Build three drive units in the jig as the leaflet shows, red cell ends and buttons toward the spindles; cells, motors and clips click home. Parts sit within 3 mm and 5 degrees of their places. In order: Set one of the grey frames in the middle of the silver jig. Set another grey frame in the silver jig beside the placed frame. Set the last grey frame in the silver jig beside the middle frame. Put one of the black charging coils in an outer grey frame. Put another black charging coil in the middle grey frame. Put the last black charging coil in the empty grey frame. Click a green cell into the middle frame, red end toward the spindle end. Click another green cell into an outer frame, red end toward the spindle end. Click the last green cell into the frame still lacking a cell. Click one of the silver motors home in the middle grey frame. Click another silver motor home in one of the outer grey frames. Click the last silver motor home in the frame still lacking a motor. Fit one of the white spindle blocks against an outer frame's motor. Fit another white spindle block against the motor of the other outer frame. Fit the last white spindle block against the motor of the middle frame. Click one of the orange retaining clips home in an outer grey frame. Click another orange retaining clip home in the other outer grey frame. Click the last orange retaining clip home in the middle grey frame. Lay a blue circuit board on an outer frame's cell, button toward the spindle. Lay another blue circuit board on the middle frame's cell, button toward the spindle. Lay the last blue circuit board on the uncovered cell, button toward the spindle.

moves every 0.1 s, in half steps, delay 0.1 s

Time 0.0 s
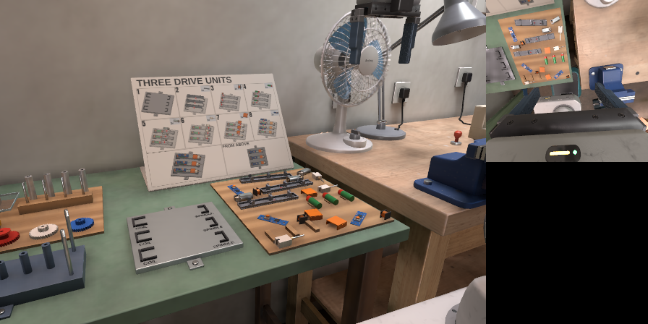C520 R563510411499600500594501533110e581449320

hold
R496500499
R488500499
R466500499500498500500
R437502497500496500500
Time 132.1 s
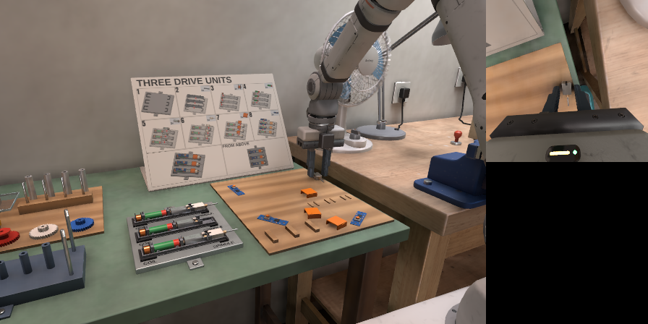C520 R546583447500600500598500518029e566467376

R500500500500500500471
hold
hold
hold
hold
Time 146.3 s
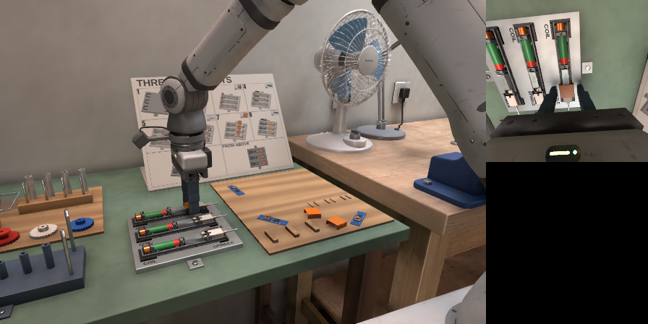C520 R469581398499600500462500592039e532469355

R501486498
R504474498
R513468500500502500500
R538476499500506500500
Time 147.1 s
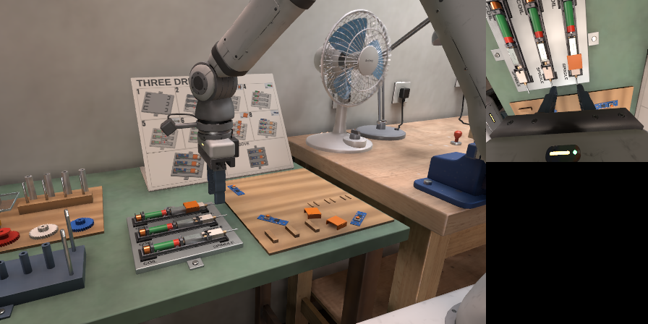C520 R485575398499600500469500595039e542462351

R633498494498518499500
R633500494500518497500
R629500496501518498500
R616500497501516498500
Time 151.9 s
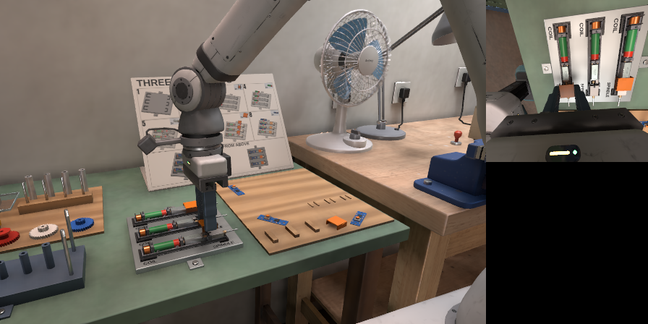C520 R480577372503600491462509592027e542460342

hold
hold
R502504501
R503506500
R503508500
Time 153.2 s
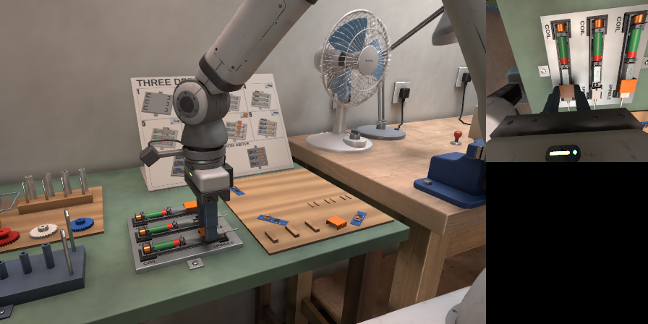C520 R480581371500600499462501592027e542460341

R500524500
R500526500
R500522500
R500508500
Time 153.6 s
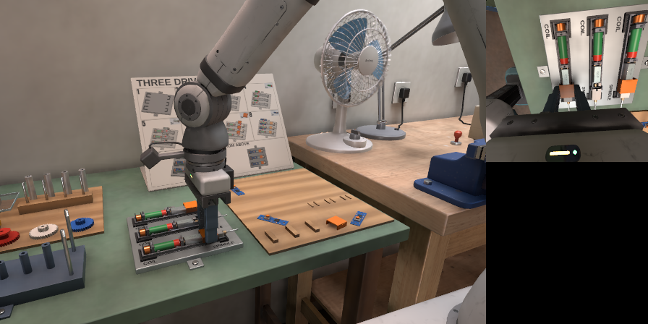C520 R480581371499600499462500592027e541460341

R500496500
R500494500
R500494500
hold
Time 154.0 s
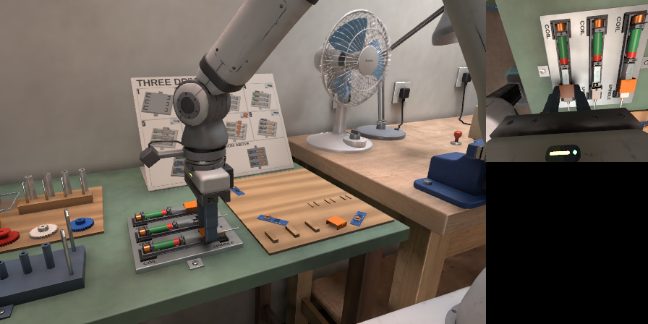C520 R480581371500600499462501592027e542460341

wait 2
R500500500
R500504500
R500506500500500500512
hold
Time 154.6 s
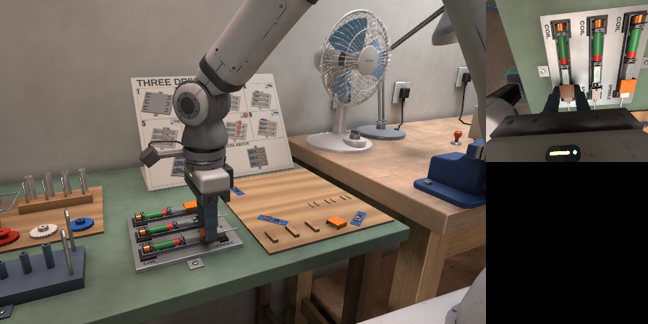C520 R480581371500600499462501592027e542460341

hold
hold
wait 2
R500494500
R500484500
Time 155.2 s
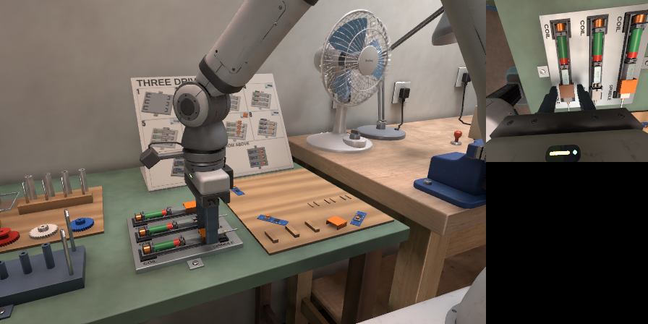C520 R480581371500600499462501592039e542460341

R504474501
R513470503500498500500
R538478509500496500500
R567490514500494500500
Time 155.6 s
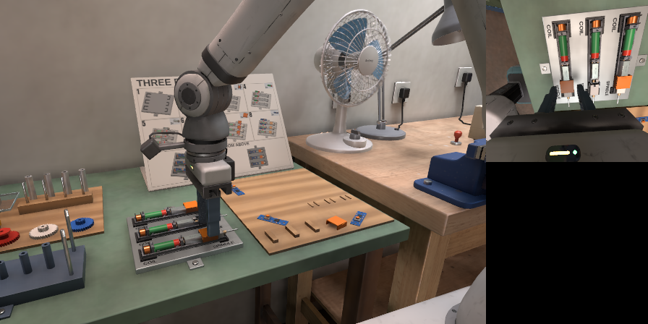C520 R481577372500600499461501592039e545458340

R597496522500490500500
R616498527500488500500
R628500531501488498500
R631500530501488498500
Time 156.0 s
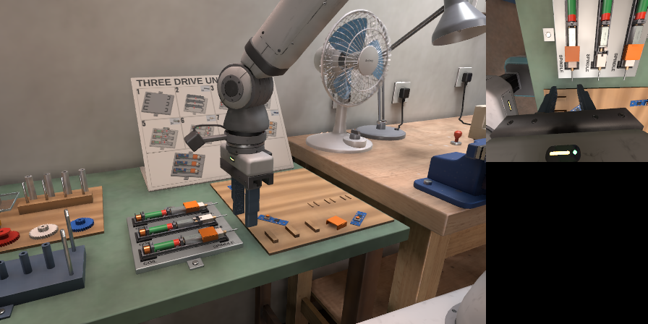C520 R503575377499600499454501589039e561453337

R631500530501488498500
R629500529501488498500
R614500525501488498500
R594498522501490498500
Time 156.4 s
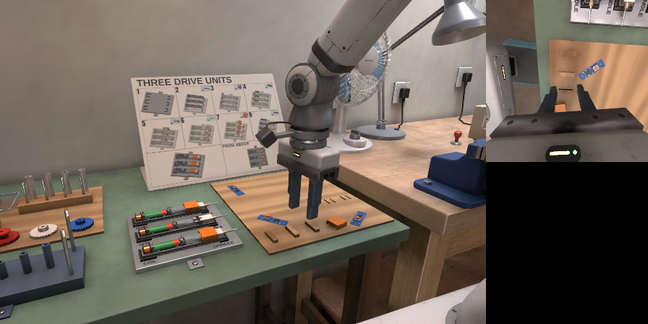C520 R527575383499600499448500585039e570450334

R562498515501494498500
R532500507
R510500503
R503500502
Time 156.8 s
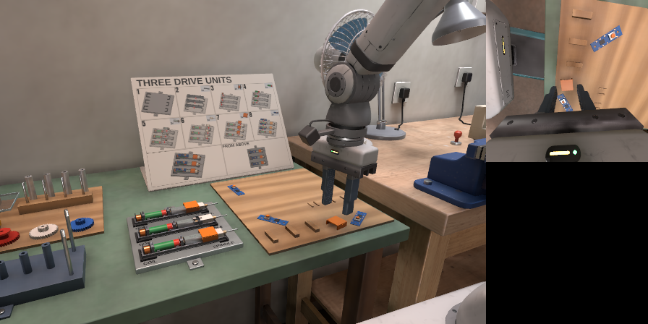C520 R541575386499600500444500583039e575450331

hold
hold
R500510500
R500520500
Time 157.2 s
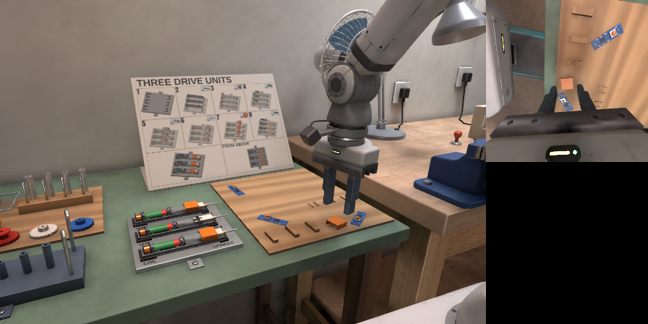C520 R542575386499600500443500582039e575450331

R500528500
R500530500500498500500
R500528500
R499522502500500500500
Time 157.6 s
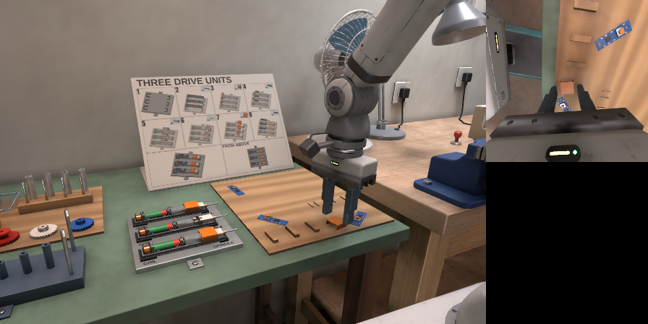C520 R542582386500600500443500582039e572451337

R500512500
R500506500
hold
R500502500
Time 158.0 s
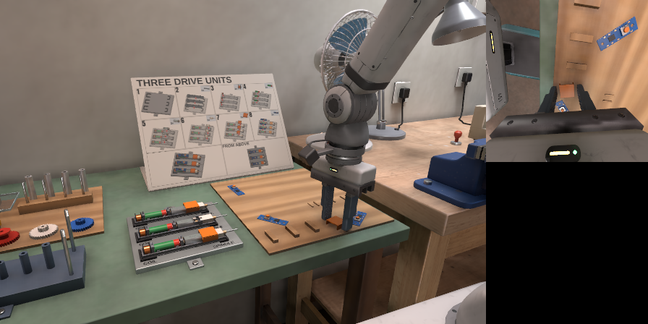C520 R542584386500600500443500582039e571451338

R500500500500500500461
hold
hold
hold
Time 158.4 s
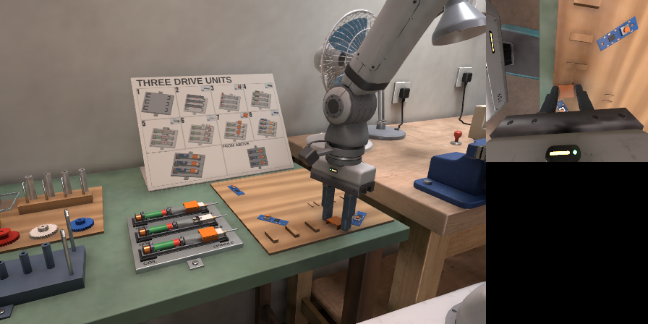C520 R542584386500600500443500582028e571451338

hold
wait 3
R500494500
R500484500
R498470499
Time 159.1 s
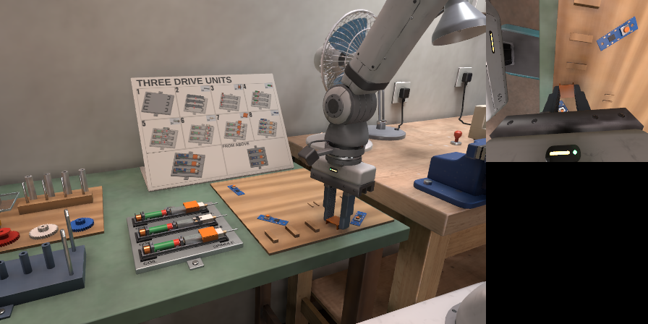C520 R542584386500600500443500582027e571451338

R491458498
R467462500498504499500
R442476500498506499500
R409490500496508499500
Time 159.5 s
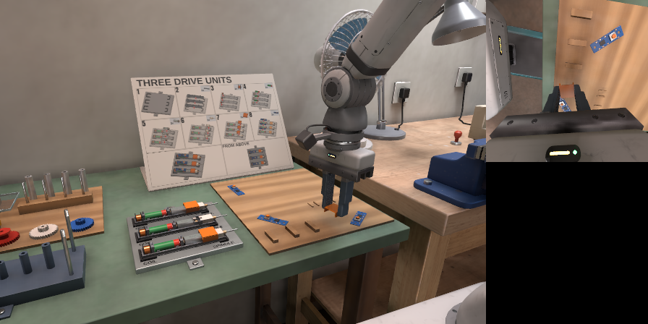C520 R539576386500600500444500583027e574450333

R384496499496510499500
R372500499496512499500
R367502498496512499500
R368502497494512501500
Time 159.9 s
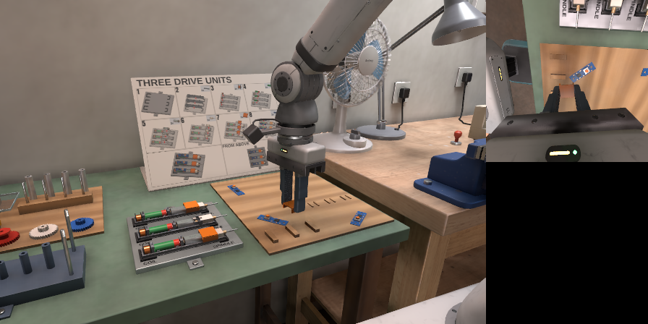C520 R516575386502600497450503586027e563453339

R368502497494512501500
R373500500496510499500
R382500499496510499500
R409506500497508500500
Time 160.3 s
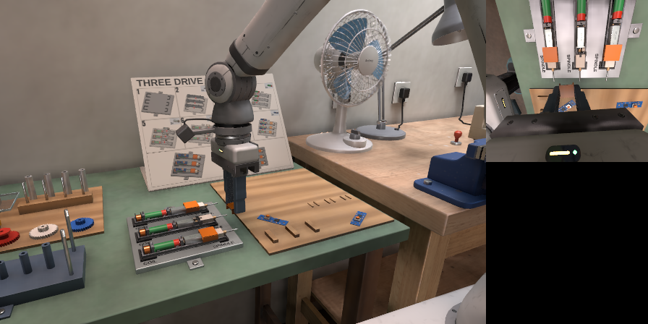C520 R489575385503600493457507590027e547459346

R440510499497506500500
R470510500
R487508500
hold
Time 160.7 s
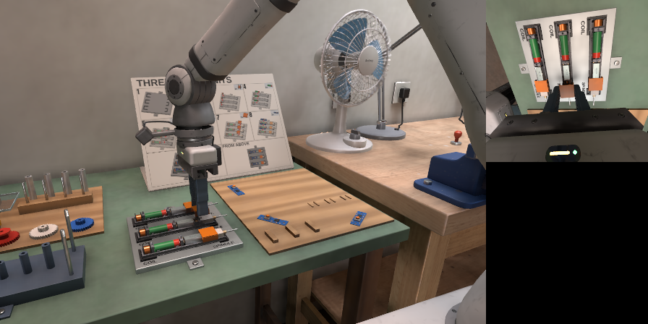C520 R475577385503600491461509592027e537464349

R500502500
hold
hold
R500502500
R500506500
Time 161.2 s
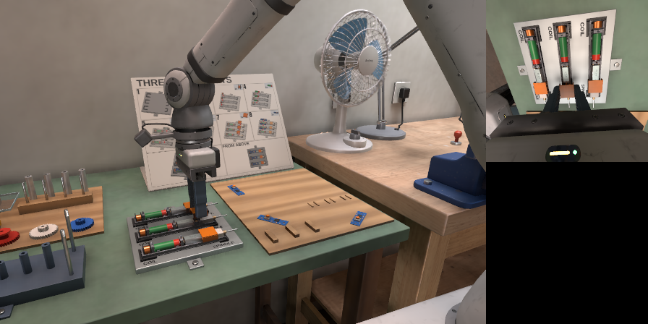C520 R474577385503600491461509592027e536465350

R500508500
R500508500
R501506498
R501504496502500501500
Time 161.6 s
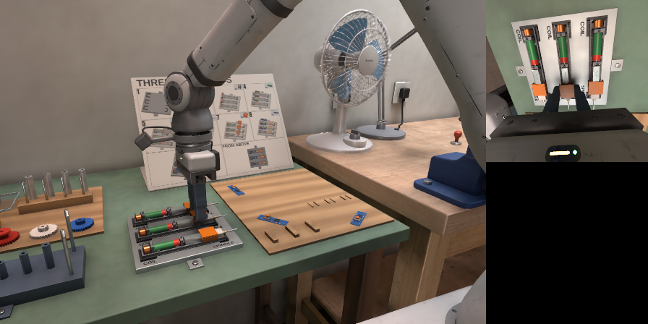C520 R474579385503600491461509592027e536465350

R500504497508500503500
R500506500514500505500
R500510500512500504500
R500516500508500503500
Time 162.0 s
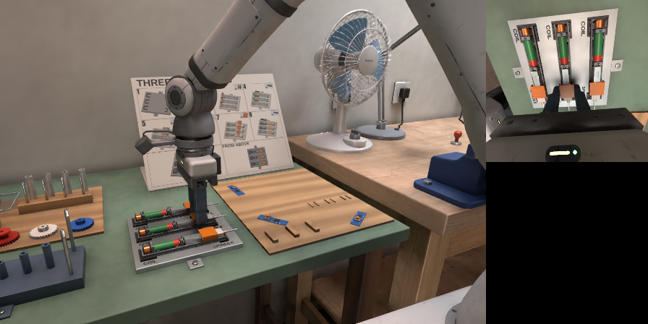C520 R474580385500600497461503592027e536464349

R500520500
R500526500
R500528500
R500524500
R500512500
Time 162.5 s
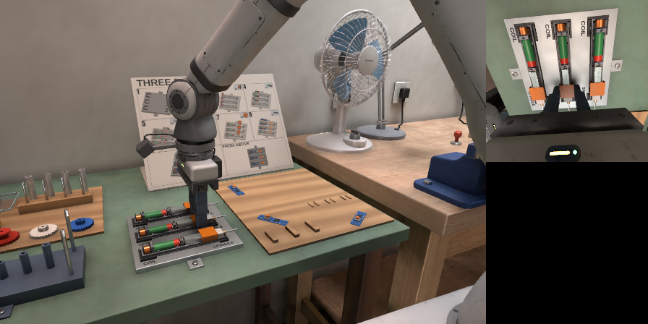C520 R474581385499600500461500592027e536464348

R500498500
R500496500
hold
hold
